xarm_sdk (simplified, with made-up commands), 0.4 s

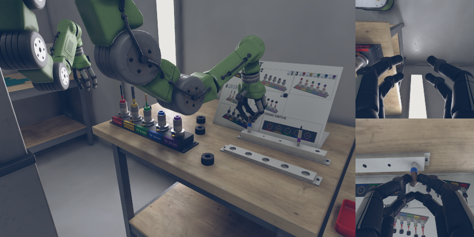R 623 -252 92, 26 0 -97, 0 100 0, 8, tips 18 -13 146, 18 11 147, -18 5 146, -18 -6 146. L 360 456 160, 14 0 -99, 0 100 0, 42, tips 18 29 146, 18 -29 146, -18 -29 147, -18 29 147. Base. Camera -162 -595 425, 68 63 -38, 66 -75 -4
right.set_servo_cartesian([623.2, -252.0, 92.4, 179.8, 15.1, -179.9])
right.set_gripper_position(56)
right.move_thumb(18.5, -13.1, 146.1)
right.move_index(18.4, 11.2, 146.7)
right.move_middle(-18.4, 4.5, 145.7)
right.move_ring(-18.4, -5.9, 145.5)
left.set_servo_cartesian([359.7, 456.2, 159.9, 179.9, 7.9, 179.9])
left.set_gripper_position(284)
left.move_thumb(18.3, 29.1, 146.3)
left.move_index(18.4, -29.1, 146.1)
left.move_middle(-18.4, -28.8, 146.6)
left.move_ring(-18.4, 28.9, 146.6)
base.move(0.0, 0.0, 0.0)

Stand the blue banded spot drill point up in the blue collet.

right.set_servo_cartesian([614.1, -238.6, 138.9, 179.8, 15.0, -180.0])
right.set_gripper_position(0)
right.move_thumb(18.5, 0.8, 139.8)
right.move_index(18.4, -10.8, 136.4)
right.move_middle(-18.4, -15.2, 134.9)
right.move_ring(-18.4, 12.3, 135.7)
left.set_servo_cartesian([359.5, 456.4, 159.9, 179.9, 7.9, 179.9])
left.set_gripper_position(286)
left.move_thumb(18.3, 29.2, 146.3)
left.move_index(18.4, -29.3, 146.1)
left.move_middle(-18.4, -29.1, 146.6)
left.move_ring(-18.4, 29.2, 146.6)
